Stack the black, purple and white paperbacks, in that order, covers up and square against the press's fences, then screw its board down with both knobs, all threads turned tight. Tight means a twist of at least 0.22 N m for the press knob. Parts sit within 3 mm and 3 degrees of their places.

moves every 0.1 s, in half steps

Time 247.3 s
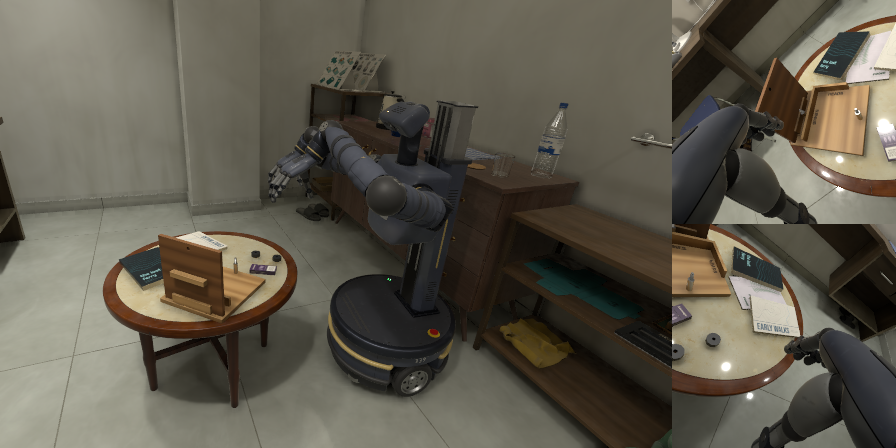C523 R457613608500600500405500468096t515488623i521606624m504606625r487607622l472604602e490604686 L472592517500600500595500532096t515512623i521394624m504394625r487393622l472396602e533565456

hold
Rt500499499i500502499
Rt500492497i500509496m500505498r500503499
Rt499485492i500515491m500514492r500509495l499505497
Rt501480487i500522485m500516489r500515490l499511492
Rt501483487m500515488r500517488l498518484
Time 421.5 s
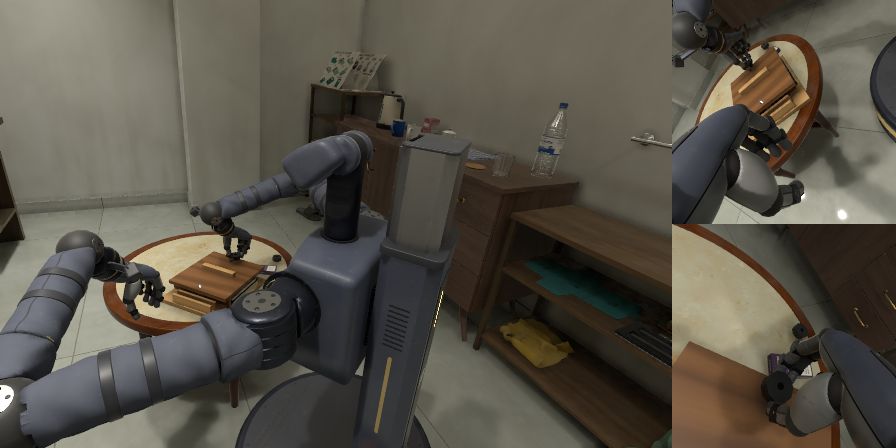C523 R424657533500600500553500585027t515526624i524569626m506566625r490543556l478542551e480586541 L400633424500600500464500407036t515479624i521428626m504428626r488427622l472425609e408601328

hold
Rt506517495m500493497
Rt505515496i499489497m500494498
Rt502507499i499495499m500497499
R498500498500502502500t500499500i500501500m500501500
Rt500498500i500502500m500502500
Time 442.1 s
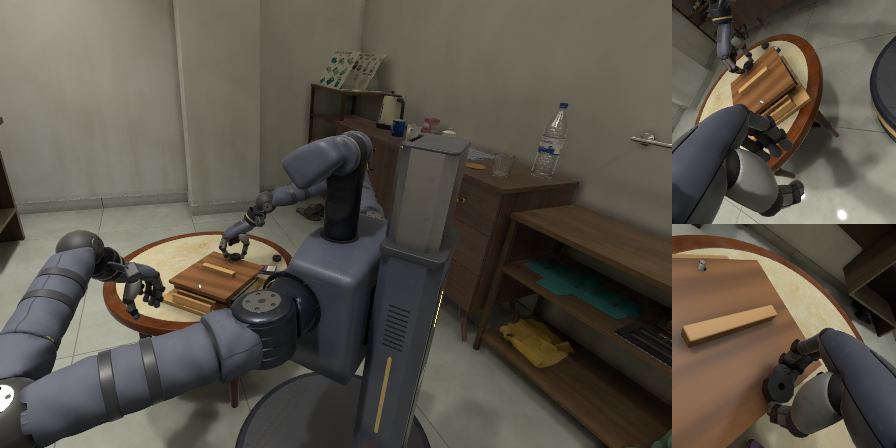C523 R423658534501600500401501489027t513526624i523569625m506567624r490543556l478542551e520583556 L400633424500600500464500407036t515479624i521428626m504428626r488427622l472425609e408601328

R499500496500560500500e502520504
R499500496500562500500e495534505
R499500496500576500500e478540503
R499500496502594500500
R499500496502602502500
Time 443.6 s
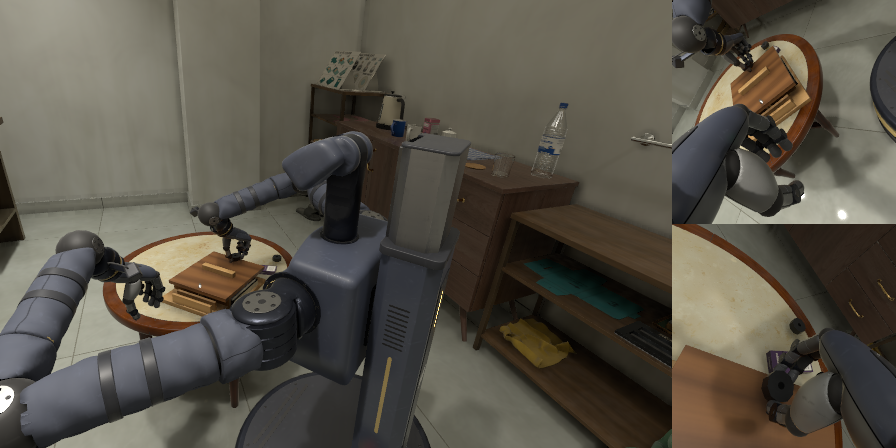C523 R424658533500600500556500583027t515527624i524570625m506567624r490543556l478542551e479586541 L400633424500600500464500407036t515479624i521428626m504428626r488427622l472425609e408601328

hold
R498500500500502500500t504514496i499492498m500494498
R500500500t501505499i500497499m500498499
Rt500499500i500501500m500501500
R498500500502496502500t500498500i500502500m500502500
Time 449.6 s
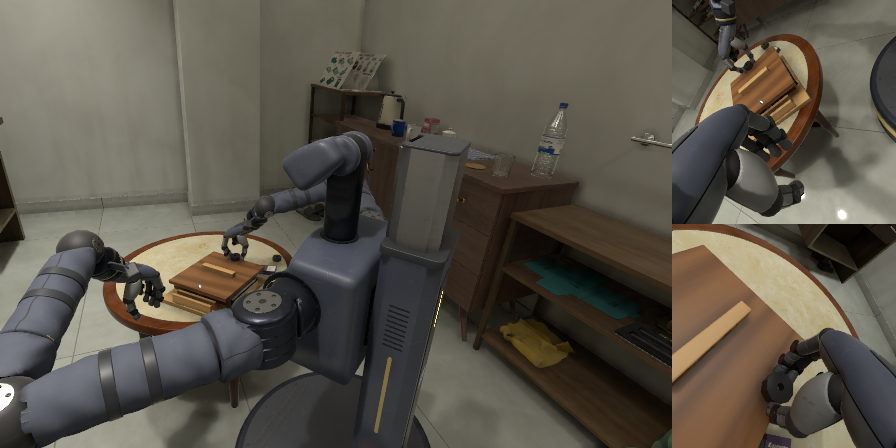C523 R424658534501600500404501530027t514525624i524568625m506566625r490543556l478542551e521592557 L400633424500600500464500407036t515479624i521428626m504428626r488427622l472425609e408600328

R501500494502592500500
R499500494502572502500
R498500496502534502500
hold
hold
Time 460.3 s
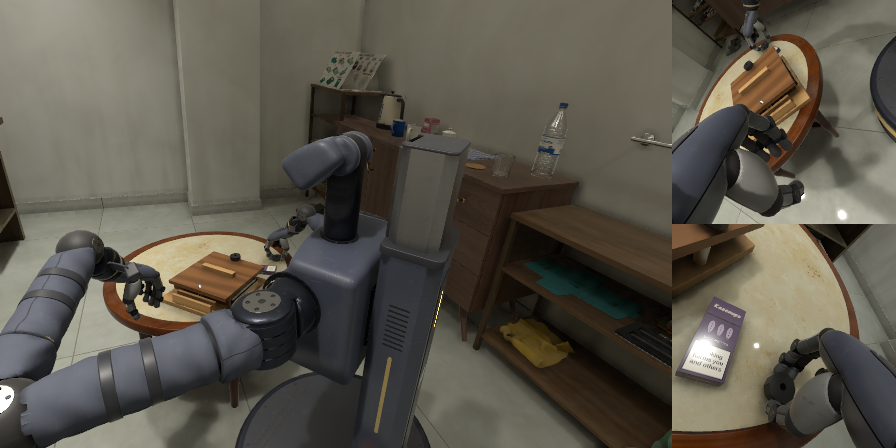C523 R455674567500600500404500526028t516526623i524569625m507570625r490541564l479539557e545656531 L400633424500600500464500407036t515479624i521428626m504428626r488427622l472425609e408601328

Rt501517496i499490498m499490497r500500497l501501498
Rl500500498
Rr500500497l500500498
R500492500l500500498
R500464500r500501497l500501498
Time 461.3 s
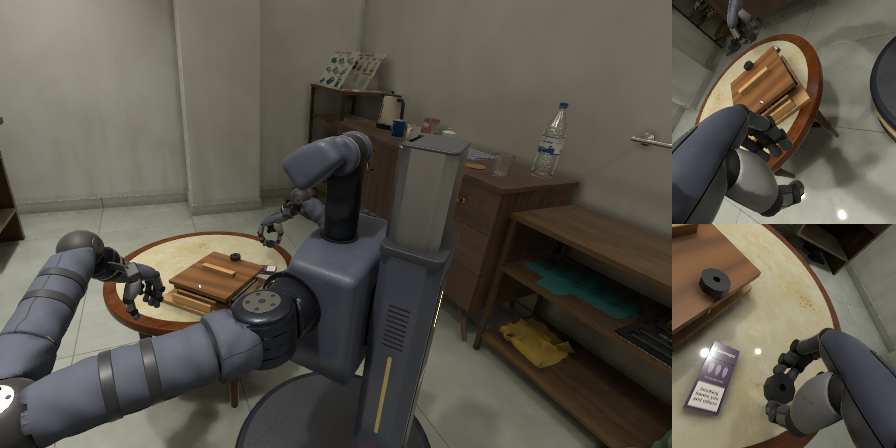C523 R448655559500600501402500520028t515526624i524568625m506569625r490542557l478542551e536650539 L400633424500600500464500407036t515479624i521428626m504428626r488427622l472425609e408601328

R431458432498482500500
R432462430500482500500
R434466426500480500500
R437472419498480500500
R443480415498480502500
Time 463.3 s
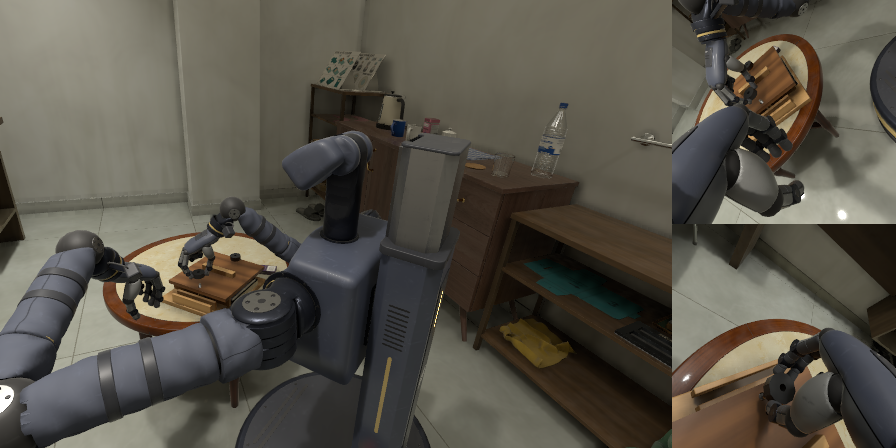C523 R407649490500600500405500467028t515526624i524568625m506569625r490542556l478542551e486651524 L400633424500600500464500407036t515479624i521428626m504428626r488427622l472425609e408601328

R500510502
R500512502
R500510500
R502510500
R502512502
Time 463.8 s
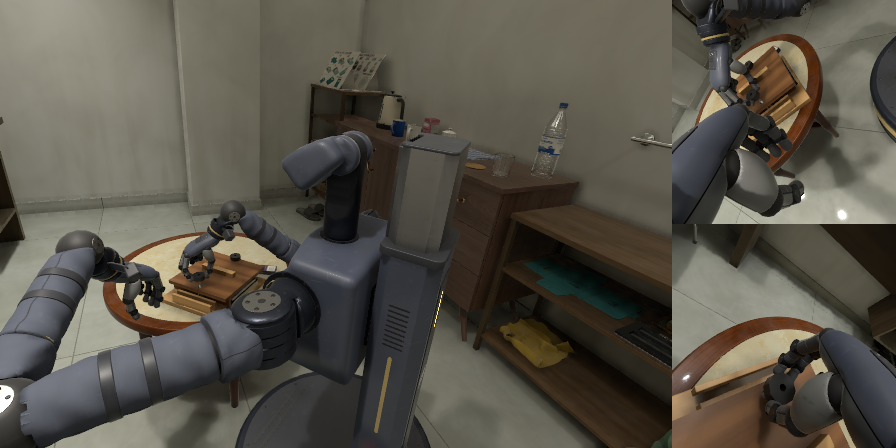C523 R407652490500600500405500467028t515526624i524568625m506569625r490542556l478542551e487652524 L400633424500600500464500407036t515479624i521428626m504428626r488427622l472425609e408601328

R500512502
R500510500
R500510500
R500512500
R500512500
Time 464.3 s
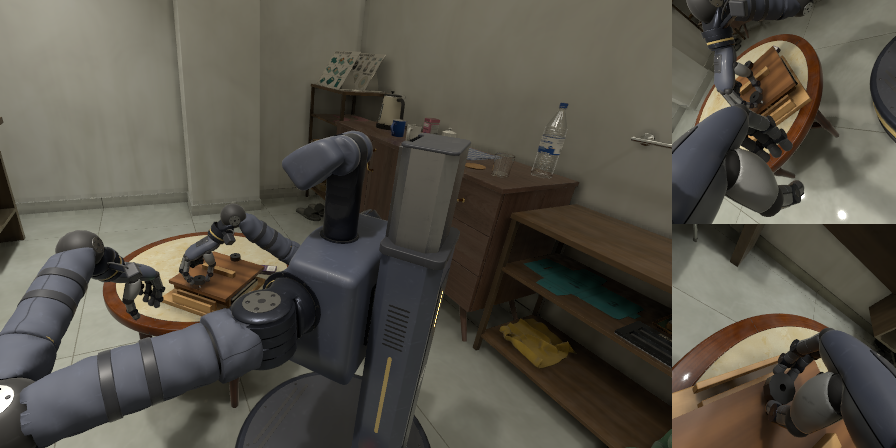C523 R407655490500600500405500467028t515526624i524568625m506569625r490542556l478542551e489653523 L400633424500600500464500407036t515479624i521428626m504428626r488427622l472425609e408601328

R500510500
R500508502
hold
R500500500
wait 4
Ri498491498m501492498r500501499
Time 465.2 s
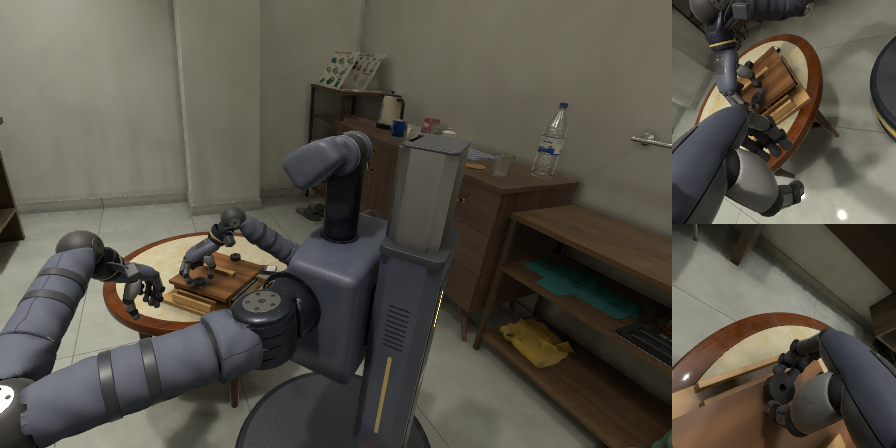C523 R407656490500600500405500467028t515526624i524568625m506569625r490542556l478542551e490654523 L400633424500600500464500407036t515479624i521428626m504428626r488427622l472425609e408601328

R500500502500518500500
R500502502500556498500
R500504502502584498500
R500502502502594498500
R500502502502586498500
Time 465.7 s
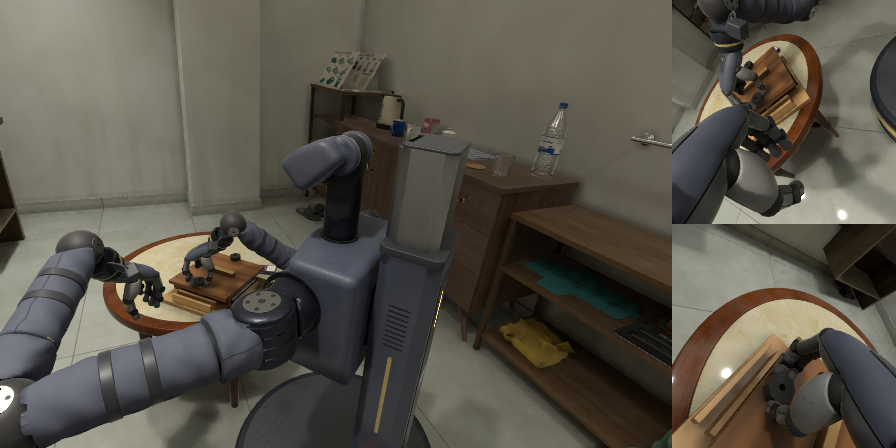C523 R407656490500600500402500520028t515526624i524569625m507569625r490543556l478542551e486657517 L400633424500600500464500407036t515479624i521428626m504428626r488427622l472425609e408601328

R500502502502570500500e470496474
R500502502502558500500e471480498
R500502498500552498500e468448532
R500500498500550498500e458390578
R500500500500550498500e453352587
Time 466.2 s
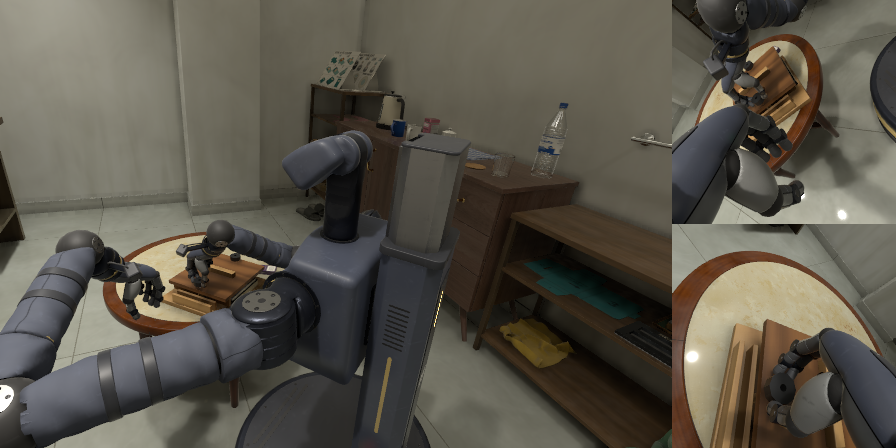C523 R407656490500600500428500569028t513526624i524568625m507570625r490543556l478542551e477644522 L400633424500600500464500407036t515479624i521428626m504428626r488427622l472425609e408601328

R502502502500554498500e451350557
R502502502500558498500e450362523
R502502500498572498500e445362493
R502500500498588498500e441372465
R502500500500594498500e449396452
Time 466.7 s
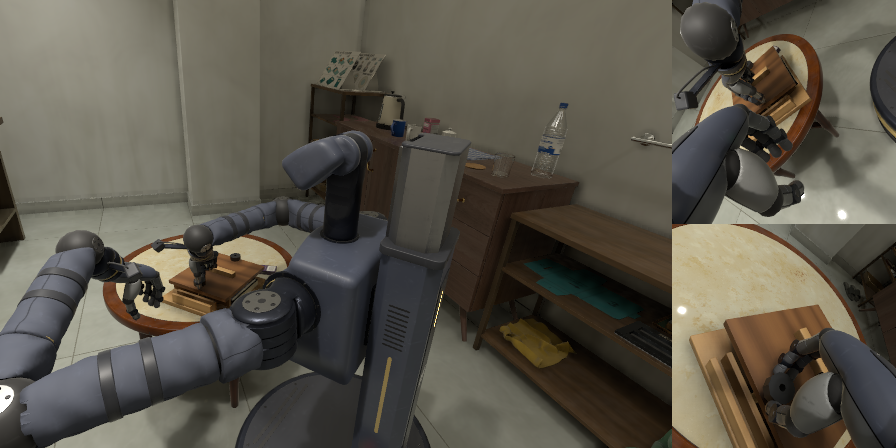C523 R407656490499600500483500599028t515526624i524568625m507569625r490543556l478542551e463606526 L400633424500600500464500407036t515479624i521428626m504428626r488427622l472425609e408601328

R502500498500594498500e457424445 Le500498498
R502500498498594498500e467442448
R502500498498586498500e474456453
R502500498500552498500e484470468
hold
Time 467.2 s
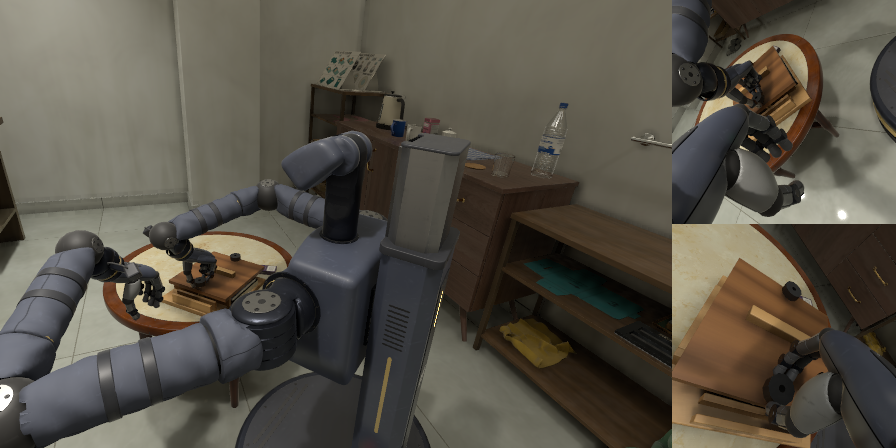C523 R407656490500600501556499583028t515525624i524567625m507568625r490543556l478542551e455591514 L400633424500600500464500407036t515479624i521428626m504428626r488427622l472425609e408600328

R503500496498502498500
hold
hold
Rt502514497i499494499m500495499
R505500495498500500500t500504499i500498499m500499499e500494500
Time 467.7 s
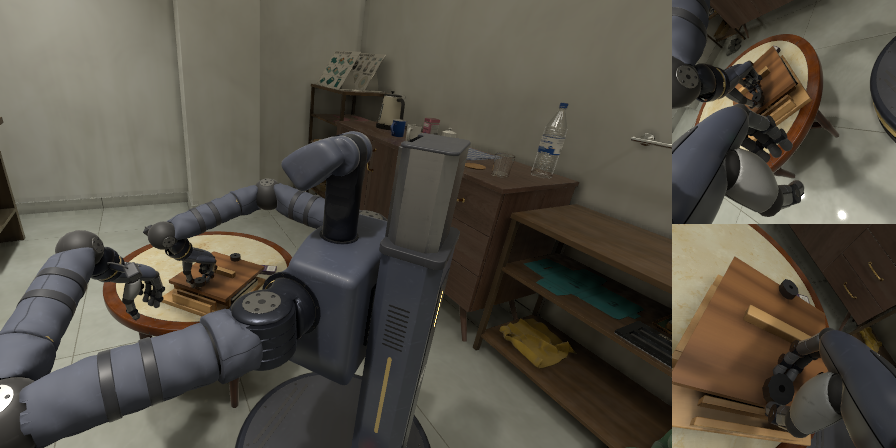C523 R407656490500600501557499582028t515524624i524568625m507568625r490543556l478542551e455591514 L400633424500600500464500407036t515479624i521428626m504428626r488427622l472425609e408600328

Rt500499500i500501500m500501500e500494500
R503500496498496498500t499498500i500502500m500503500
R501502496498486498500t499498500i499504500m500504500
R499502496498470500500t499497500i500505500m500505500r500500501
R500500498498438500500t499496500i500505500m500504500r500499502l500499501
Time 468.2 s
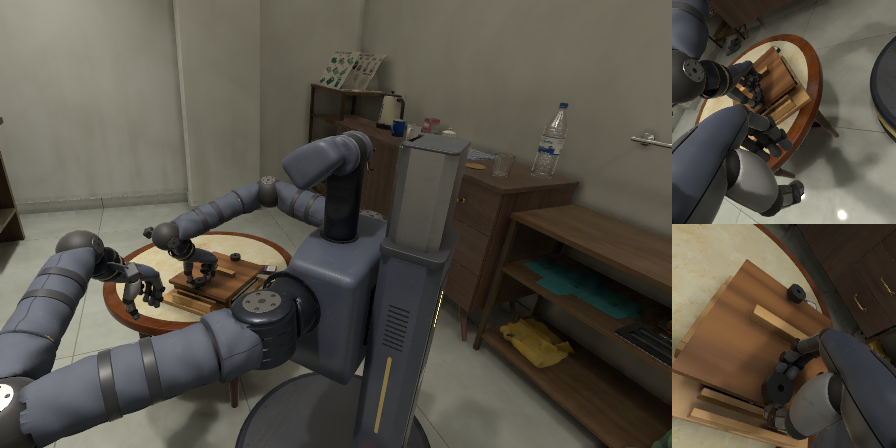C523 R407656490500600500543500590038t515520625i524572625m507573625r490543556l478542551e455589515 L400633424500600500464500407036t515479624i521428626m504428626r488427622l472425609e408600328

R500500500500408500500t500497500m500503500r500498506l501498505e524464531
R500500500500394500500r500499504l500499504
R500500500498392500500r500499503l501499506
R500500500498392500500r500498504e552476560
R500498502498392502500l501499504
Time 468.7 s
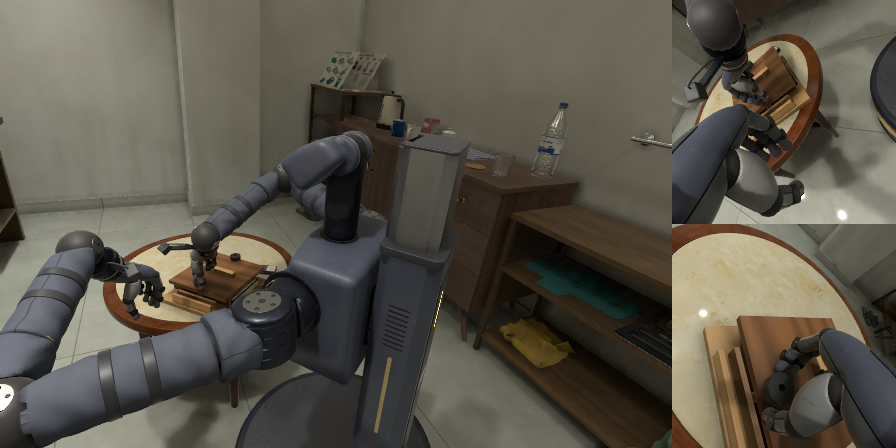C523 R407656490501600500447500585042t515518624i524575625m507575625r490540563l479539558e465581527 L400633424500600500464500407036t515479624i521428626m504428626r488427622l472425609e408600328

R500498500498392500500l500500502e569484566
R498500500498392500500r500500502
R498500500498392500500r500501501e572500557
R498500502498396502500r500501501
R498498502496412502500
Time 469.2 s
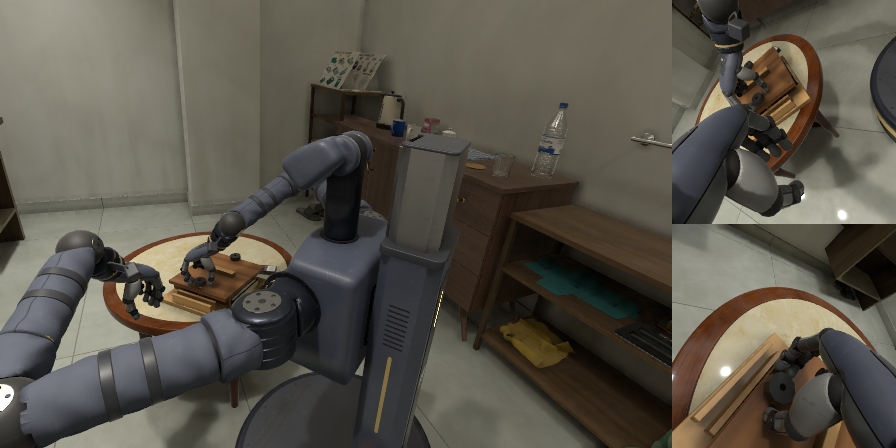C523 R407656490501600501400501502042t515518624i524575625m507575625r490540565l479539559e484580543 L400633424500600500464500407036t515479624i521428626m504428626r488427622l472425609e408600328

R498498502496428501500e530494516
R498500500498436500500
R496498501498438500500
R496498501498440500500
R498498500498442502500e506556515
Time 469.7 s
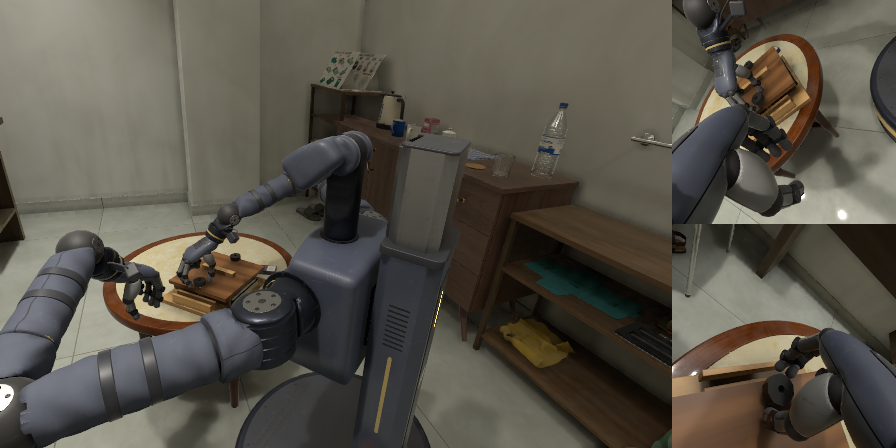C523 R407656490501600500416501445042t515518624i524575625m507575625r490540565l479539559e489581546 L400633424500600500464500407036t515479624i521428626m504428626r488427622l472425609e408600328

R500500502500440500500
R500502502500432500500
R500500498498424500500
R500500498498416500500
R498500498498404502500e441534463
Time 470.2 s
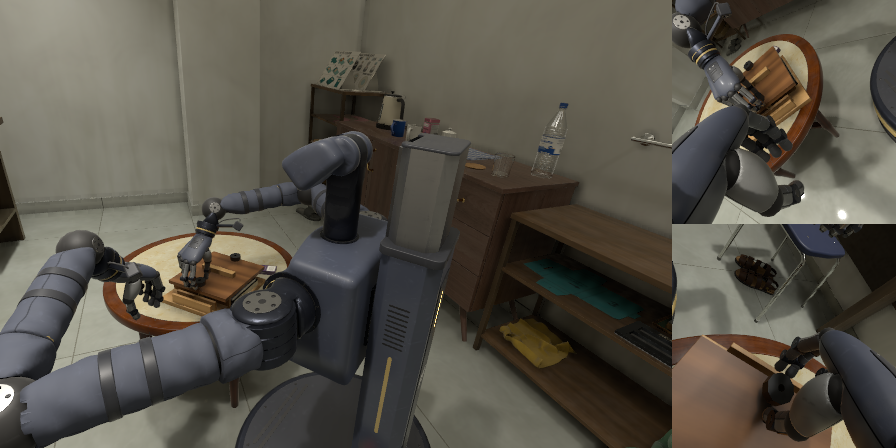C523 R407656490501600500471500404042t515518624i524575625m507575625r490540566l479539559e484597545 L400633424500600500464500407036t515479624i521428626m504428626r488427622l472425609e408600328

R500500498498396502500
R500500498500392500500
R500502498502390500500e417506422
R499500496500390500500
R500500498502392502500t500506500i499494500m500495500e431490416
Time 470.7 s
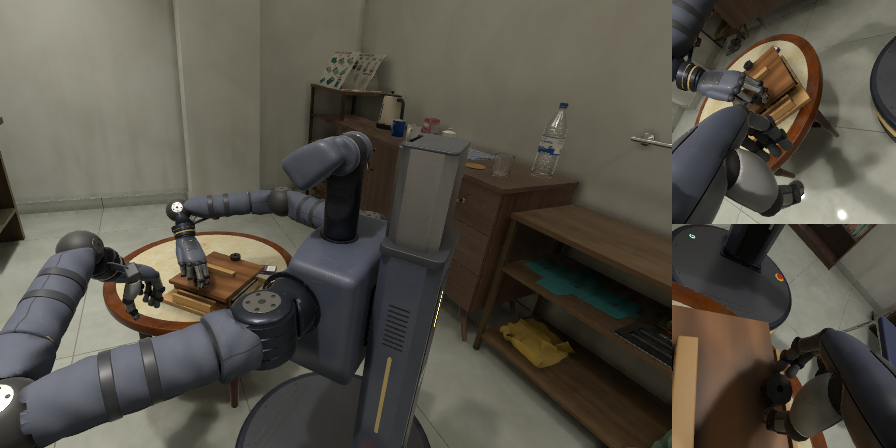C523 R407656489500600498566499425042t515518624i524575625m507575625r490540566l479539559e464601528 L400633424500600500464500407036t515479624i521428626m504428626r488427622l472425609e408600328

R502502500502392502500i500495500
R502500502502404502500t500507499i499497500m499498500
R500500500504442499500t500499500i500496500m500497500
R498500500504476499500t500499500i500495500m500496500
R500500502504490501500
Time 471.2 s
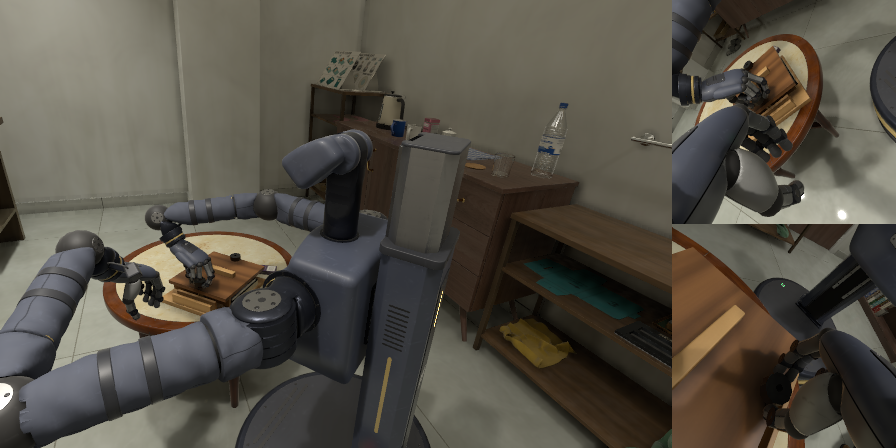C523 R407656489501600499596499474033t516521625i524569626m507568625r490540566l479539559e455600515 L400633424500600500464500407036t515479624i521428626m504428626r488427622l472425609e408600328

Ri500501500m500496500
R498500502502502500500t500506499i499497499m500499500
R498500502500516500500t500514497i499493498m500496498r500501498l500500498
R498500500500552500500t501518496i499490498m499494498r500500497e518498528
R498500502502584500500t501513497i499491498m499495498l501500497
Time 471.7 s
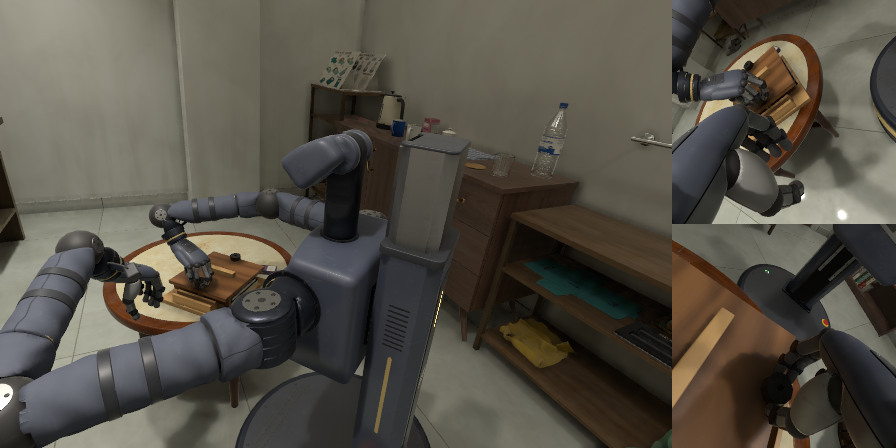C523 R407656490500600500587500450028t514524624i524568625m506566625r490540563l478540558e456600517 L400633424500600500464500407036t515479624i521428626m504428626r488427622l472425609e408600328

R500498502502598500500t503514497i499491498m500495498r500500497
R500498502500602500500t504515497i498489498m500494498r500500497l501501498e561504579
R500498502500604500500t504518496i498489497m500493498l500500498
R500498502500604500500t505519495i498488497r500500497l500500498e577494577
R500500502500604500500l500500498
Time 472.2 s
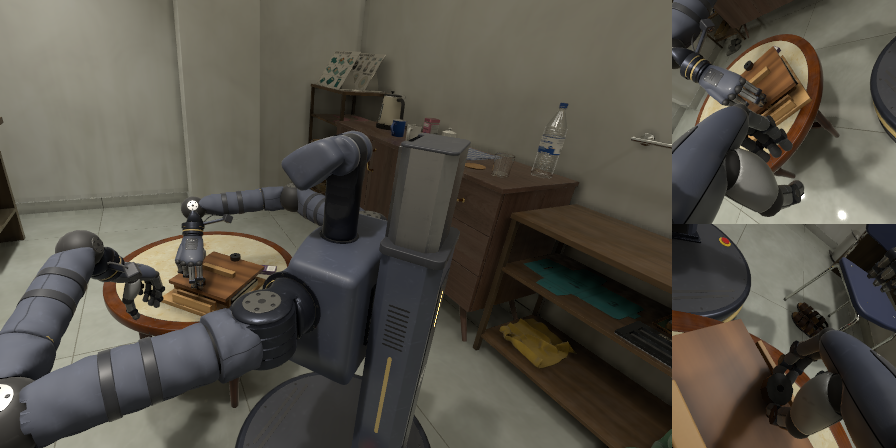C523 R407656490501600501509501400027t513524624i524567626m506565625r491540559l479540554e472600536 L400633424500600500464500407036t515479624i521428626m504428626r488427622l472425609e408600328

R501500504500604500500r499501497l500501498e579480562
R502500504500602502500l500501498
R502500502500596502500e557446533
R502498500500580502500
R504500499500568500500t505519495r500501499l500501499
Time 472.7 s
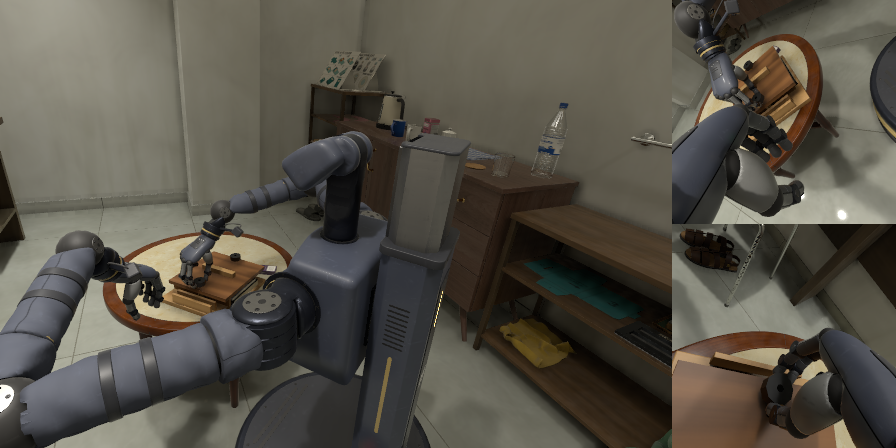C523 R407656490501600500430501428027t514524624i524567626m506565625r490541557l478541552e488590547 L400633424500600500464500407036t515479624i521428626m504428626r488427622l472425609e408600328

R504500499500562500500e507436493
R504500499502560500500e501446490
R504500499502558500500t506519495m500493497r500502499e499486496
R504500498502558500500e501524506
R504500498502562500500e492536503
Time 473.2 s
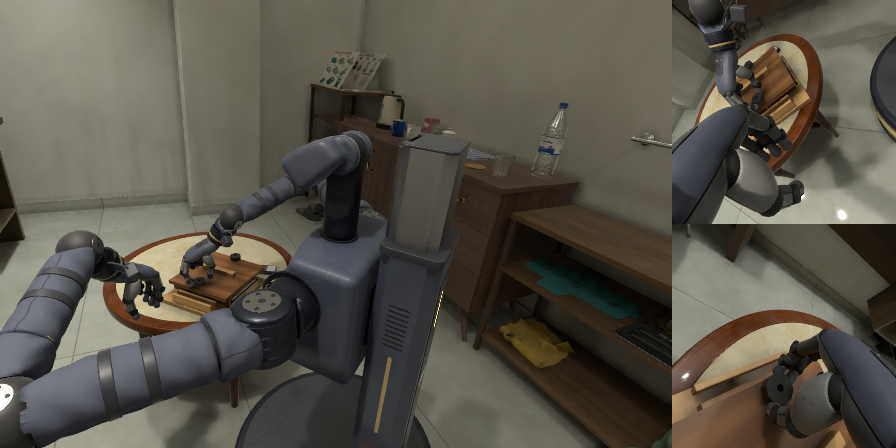C523 R407656491501600500403501477027t514524624i524568626m506566624r490543556l478542551e489583547 L400633424500600500464500407036t515479624i521428626m504428626r488427622l472425609e408600328

R504500498502574500500
R504500498502586500500
R504500498502594500500
R503500496502600500500e429500451
R501500496502602498500
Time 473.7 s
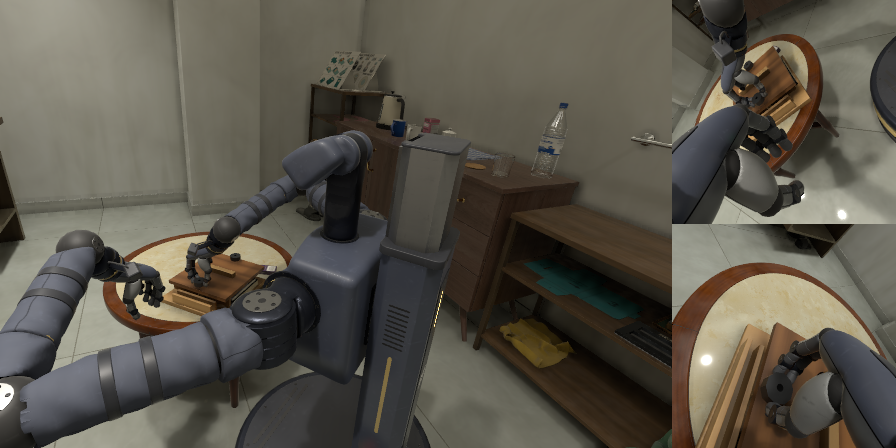C523 R407656491500600499418501558027t515524624i524568626m506565624r490543556l478542551e478587540 L400633424500600500464500407036t515479624i521428626m504428626r488427622l472425609e408600328

R501500496504604498500e423502431
R501500494504604498500
R501500494504602498500e436508430
R499500496502602498500e445500431
R499500496502602498500e453488432
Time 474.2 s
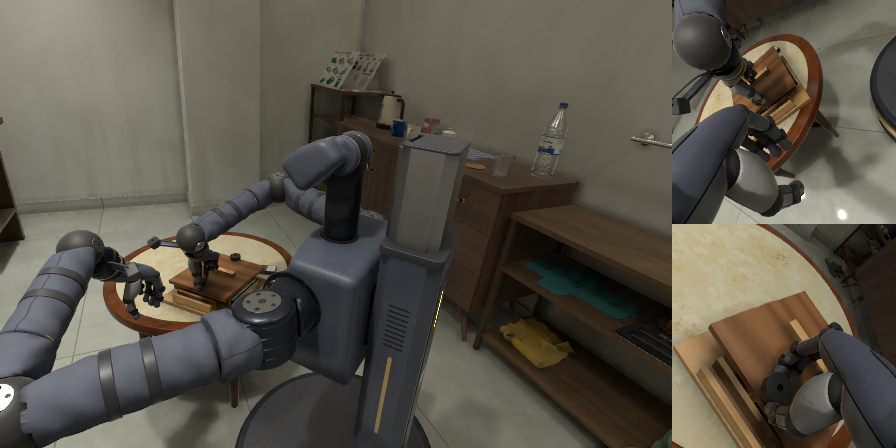C523 R408656490500600499501501600027t515524624i524568626m506565624r490543556l478542551e461588523 L400633424500600500464500407036t515479624i521428626m504428626r488427622l472425609e408600328

R499500496502604498500e461472430
R499500496502600500500e467468434
R498500496502564500500e480478454
R498500498500524500500
hold
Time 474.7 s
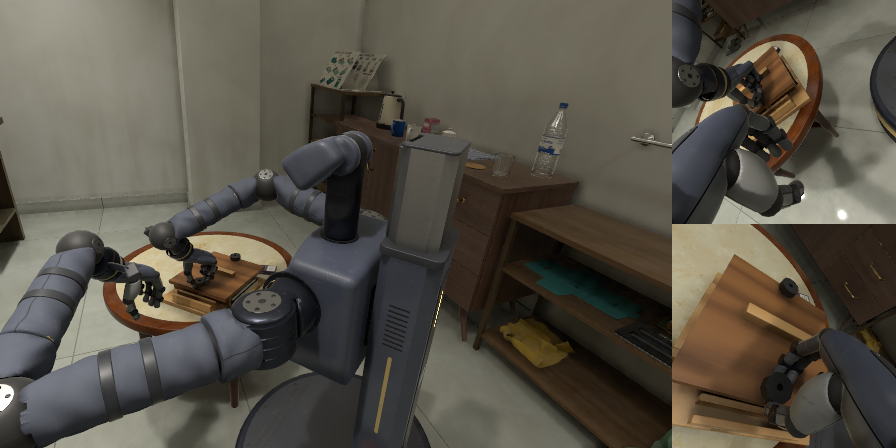C523 R408656490500600500557500582027t515525624i524568626m506565624r490543556l478542551e454583511 L400633424500600500464500407036t515479624i521428626m504428626r488427622l472425609e408600328

Rt505519495i498486496m499494498
Rt504515496i498489497m500495499
R500500498500500500500t501506499i499496499m500498499
Rt500499500i500501500m501500500
Rt500498500i500502500m500502500
R500500498500498500500t500497500i500503500m500503500
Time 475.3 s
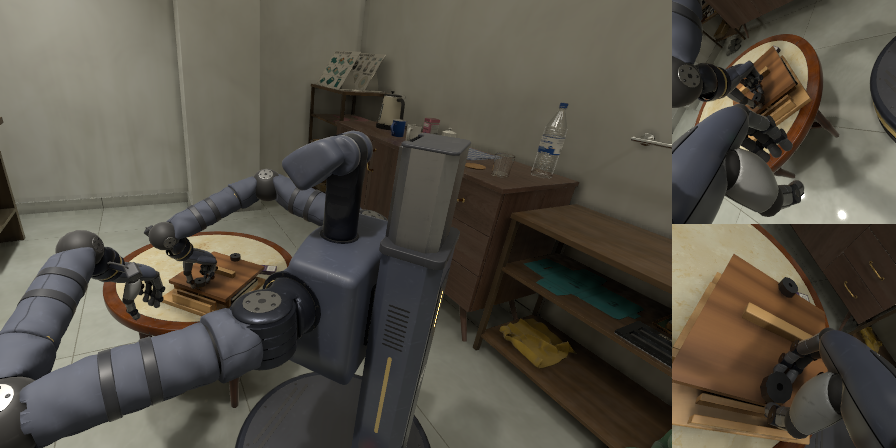C523 R408656490500600500557500582031t515523624i524570626m507567625r490543556l478542551e454583511 L400633424500600500464500407036t515479624i521428626m504428626r488427622l472425609e408600328

R500500500500488500500t500496500i500503500m500504500
R498500502500474500500t500496500i500506499m500507500r500499502l500500502
R498500502500444500500i500504499r500498506l501498505
R500500502500412500500r500498504l500499503
R500498502500396500500i500499500r500498506l501498505e536460542
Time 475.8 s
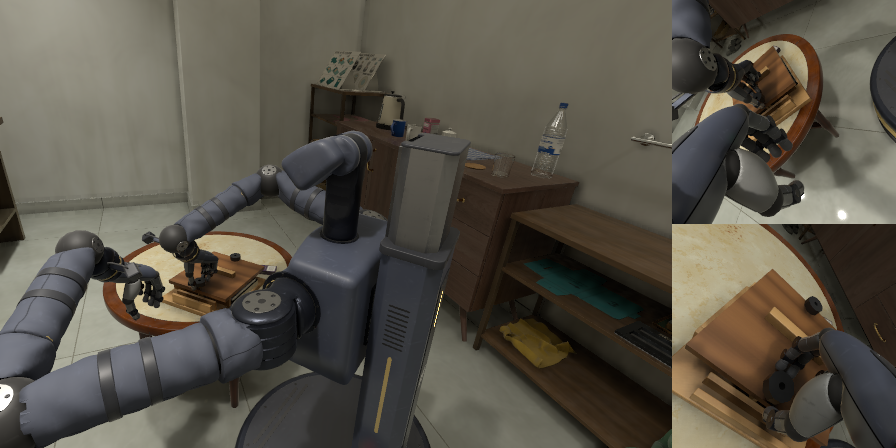C523 R407657490500600500518500598042t515519624i524576625m506575625r490541560l478540555e457579514 L400633424500600500464500407036t515479624i521428626m504428626r488427622l472425609e408600328

R500498502498392500500i500499500r500499505l500499504
R500498502498392500500
R500500502498392500500e559480565
R500500502498392502500r500500501l501500501
R500500502498394502500r500500501e569494566
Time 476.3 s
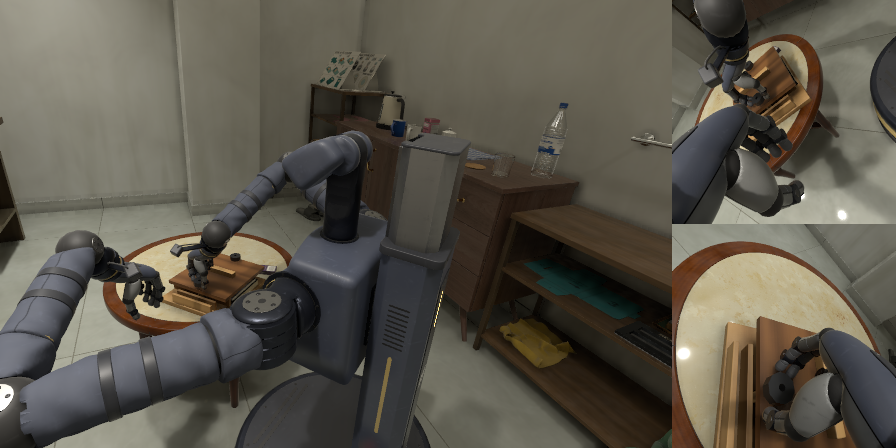C523 R407656490501600500425501566042t515519624i524575625m506575625r490540565l478539559e472573530 L400633424500600500464500407036t515479624i521428626m504428626r488427622l472425609e408600328

R498500502498394500500
R498498502498394500500e565500550
R498500502498412502500
R498498500498436502500e525482509
R498500500498446500500
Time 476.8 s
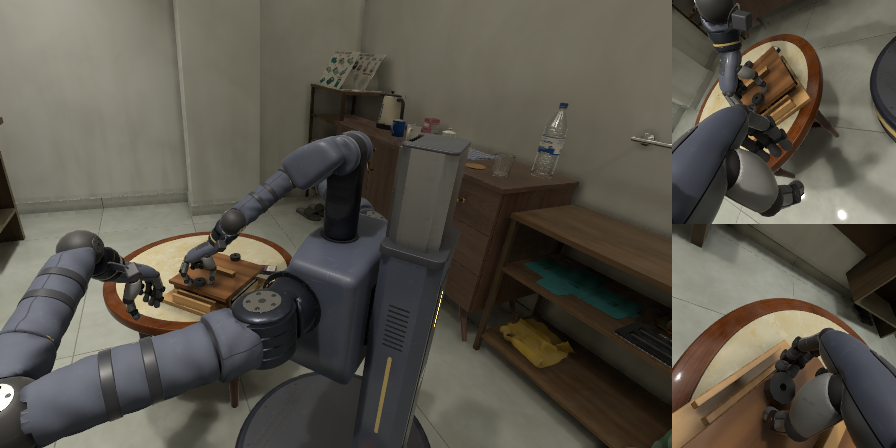C523 R408657490501600501401501486042t515519624i524575625m506575625r490540566l479539559e485571540 L400633424500600500464500407036t515479624i521428626m504428626r488427622l472425609e408600328

R496498502498448500500
R496498502498450500500
R498498502500452500500e512548527
R498500500500452500500e513584537
R500502502498452500500e510592531
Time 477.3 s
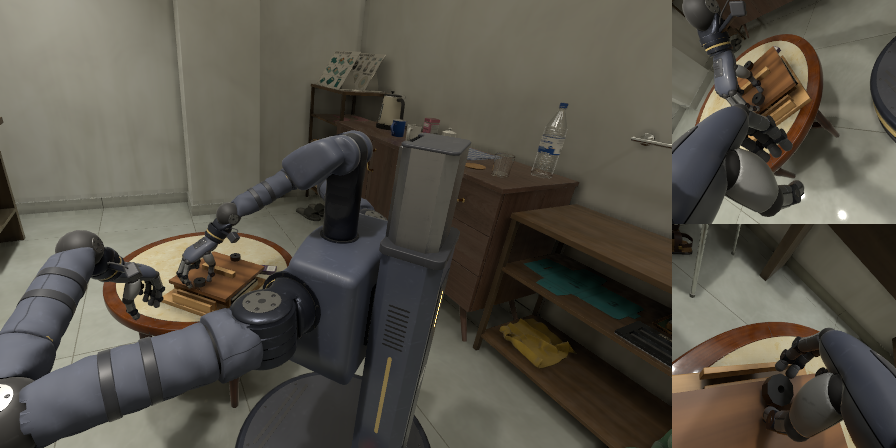C523 R407656490501600500418501443042t515519624i524575625m506575625r490540566l479539559e488579545 L400633424500600500464500407036t515479624i521428626m504428626r488427622l472425609e408600328

R500502502498446500500
R500500500500434502500
R500500498500422502500
R500500498500412500500
R500500498498400500500e436538458
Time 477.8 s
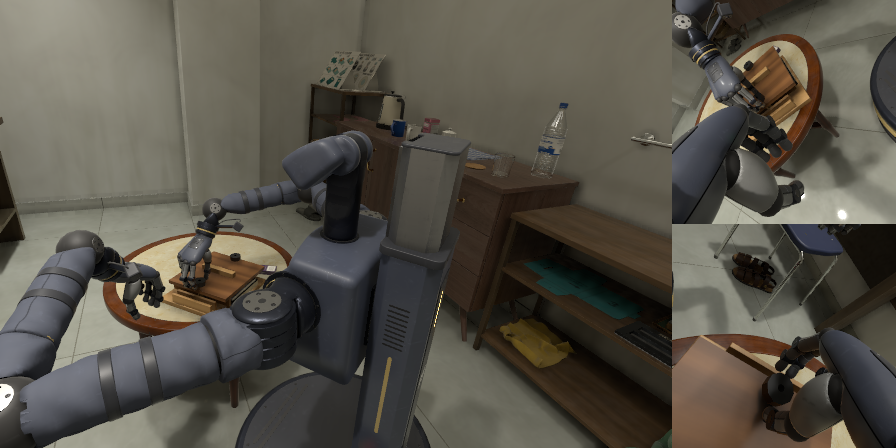C523 R407656490501600500469501405042t515519624i524575625m506575625r490540566l479539559e482597544 L400633424500600500464500407036t515479624i521428626m504428626r488427622l472425609e408600328

R500500498498392500500
R500500498500392502500e421512432
R500502498500392502500
R500500498502390500500e424494413
R500502498502390500500t500509500i500492500m500492500
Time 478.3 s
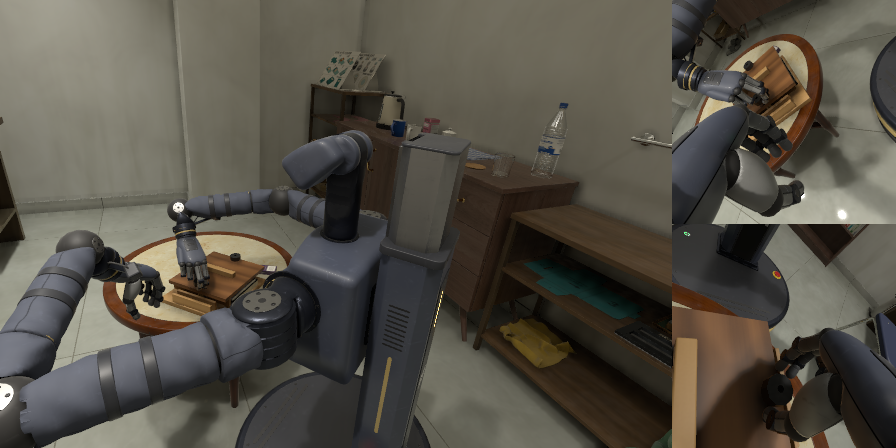C523 R407657490500600499565499424042t515519624i524575625m506575625r490540566l479539559e462600526 L400633424500600500464500407036t515479624i521428626m504428626r488427622l472425609e408600328

R500500500502392502500t500502500i500499500m500499500
R500500502502418502500t500509499i499496500m500497500r500500498l500500499
R500498500504458499500t501514497i499496499m500496499r500500497l500500497e484488474
R500500500504484499500t501519495i499492498m500493497r500500497
R500500500504492501500m500494498r500500497l501500497
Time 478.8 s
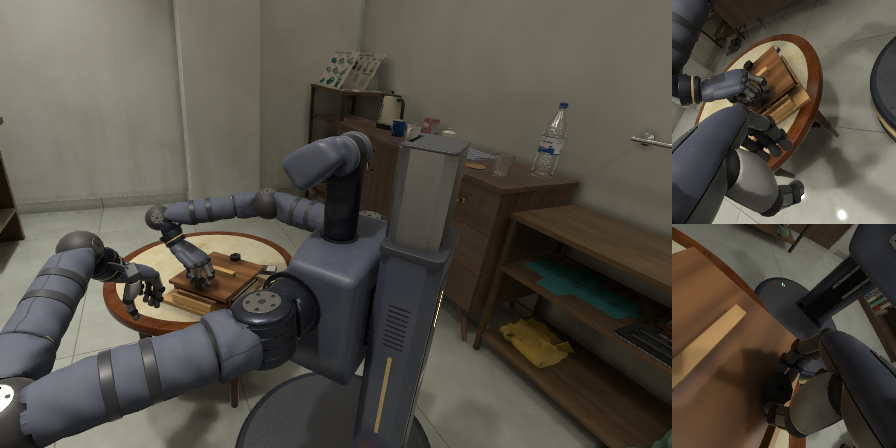C523 R407657490501600499596499473029t516525624i523569625m506568624r490540563l479539557e455599514 L400633424500600500464500407036t515479624i521428626m504428626r488427622l472425609e408600328

R502498500502498502500t501519495i500492498m500494498r500500497l501501498
R502498500502504500500l501501498
R502498500502530500500r500500497l500500498
R500498500502568500500t501519495m499496499l500500498
R500498502502594500500r500501497l500500498e538502562
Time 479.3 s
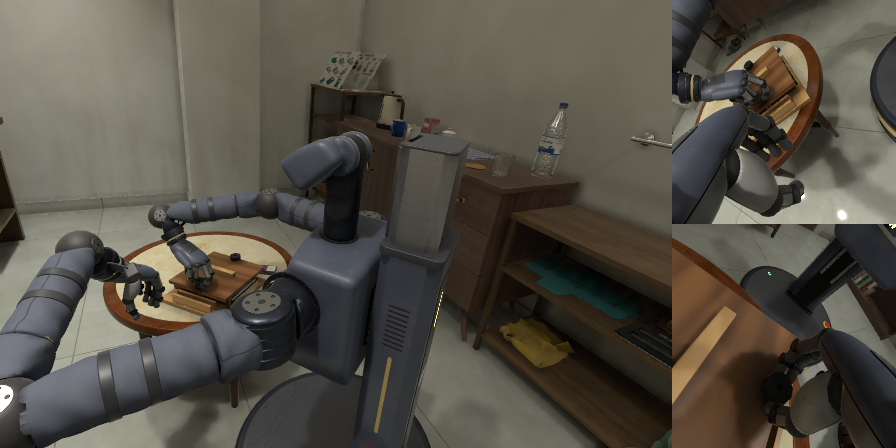C523 R407657490501600499588499452027t515525624i524569624m506566623r490540559l479540554e457600518 L400633424500600500464500407036t515479624i521428626m504428626r488427622l472425609e408600328

R500498502502602500500l500501498
R500498502502604500500t504519495
R500498500502606500500m500495499r499501499l500501499e573496579
R502498500502606500500
R502498500500606500500e579482568
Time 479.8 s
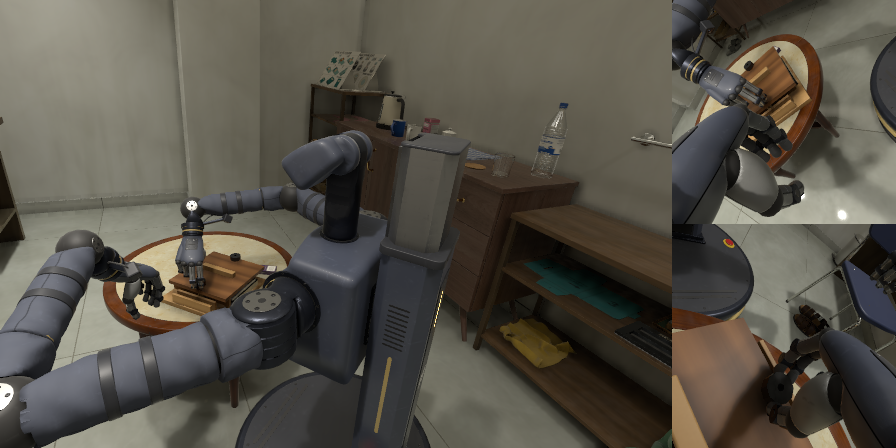C523 R407657490501600501511501401027t514525624i524569624m506566624r490542557l478541552e474600538 L400633424500600500464500407036t515479624i521428626m504428626r488427622l472425609e408600328

R502498500500604500500t505519495i498492499r500501499l500501499
R502498500500598500500e566458542
R502498500500590502500e546444524
R502498498500576502500e527434509
R502500498500564500500
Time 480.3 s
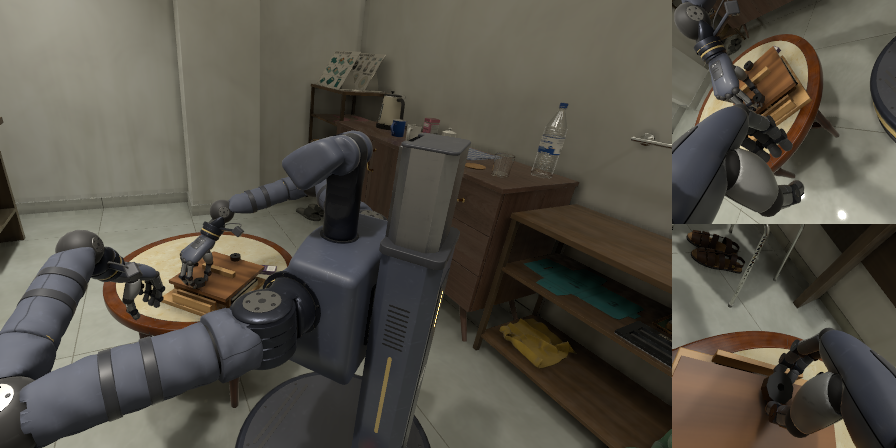C523 R407657491501600501433501426027t515525624i523569625m506566624r490542556l478542551e488588547 L400633424500600500464500407036t515479624i521428626m504428626r488427622l472425609e408600328

R502500498500560500500
R502500498500560500500
R504500498500558500500e496468488
R502500498500556500500e500506502
R502500498500560500500e492522501
